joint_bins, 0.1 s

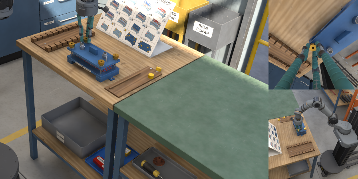R joints 40 -19 38 100 -14 50 147, 538 -245 960, 0 0 -100, -2 -100 0, 26. Torso joints 819. Base. Camera -559 -1476 1812, 64 52 -57, 68 -73 10

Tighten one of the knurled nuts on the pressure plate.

126 130 128 128 127 128 138 33 128 128 128 128
